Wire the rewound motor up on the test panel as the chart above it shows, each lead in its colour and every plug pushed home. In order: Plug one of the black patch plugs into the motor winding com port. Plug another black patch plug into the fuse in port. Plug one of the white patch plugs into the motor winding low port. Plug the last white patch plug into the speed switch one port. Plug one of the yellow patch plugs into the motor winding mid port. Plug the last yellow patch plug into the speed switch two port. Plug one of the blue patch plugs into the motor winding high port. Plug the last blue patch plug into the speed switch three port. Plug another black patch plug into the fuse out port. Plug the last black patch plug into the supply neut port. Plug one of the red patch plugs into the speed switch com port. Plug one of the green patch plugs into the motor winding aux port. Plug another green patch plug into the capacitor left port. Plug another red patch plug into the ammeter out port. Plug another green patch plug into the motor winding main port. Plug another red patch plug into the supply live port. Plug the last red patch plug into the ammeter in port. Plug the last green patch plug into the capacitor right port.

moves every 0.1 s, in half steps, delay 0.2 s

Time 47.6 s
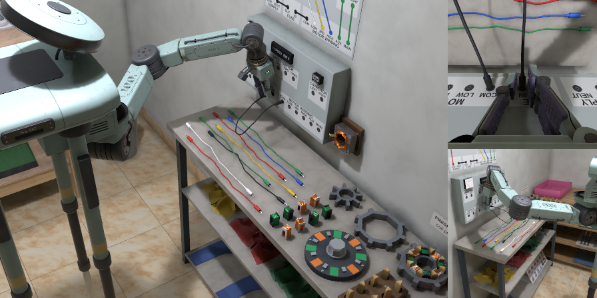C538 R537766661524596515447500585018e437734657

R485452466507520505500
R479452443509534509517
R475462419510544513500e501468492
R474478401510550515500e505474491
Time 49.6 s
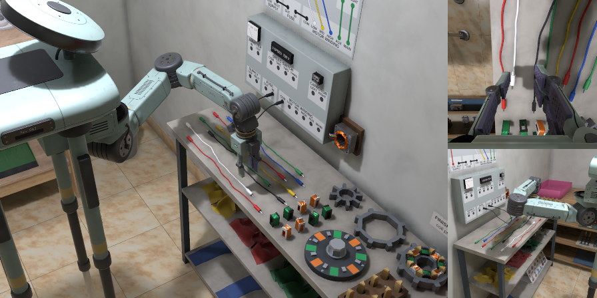C538 R519791585507600505581491558040e456739650

hold
hold
hold
R501514496500498498479
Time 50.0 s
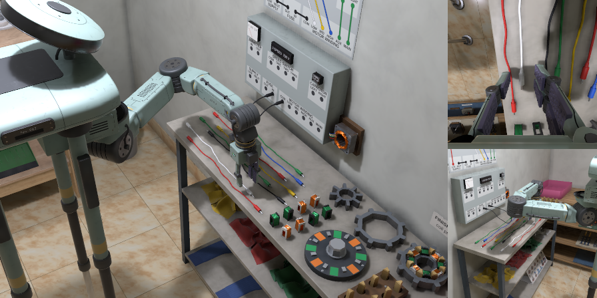C538 R519796581506600504586493551040e459742649

R505530491
R505536493
R504532499e500510502
R500526502
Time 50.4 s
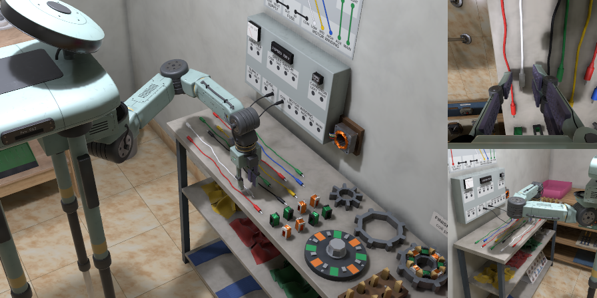C538 R519799580506600504585493552029e460743649

R500518502
R500510500
hold
R500502500500500500482
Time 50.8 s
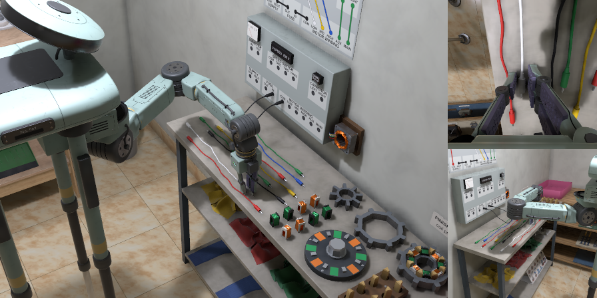C538 R519804580506600504585492552019e460745649

hold
hold
hold
hold
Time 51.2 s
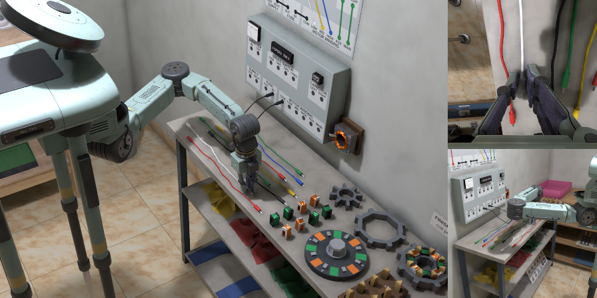C538 R519804580506600504585492552011e460745649

hold
hold
hold
R502486500500498500500
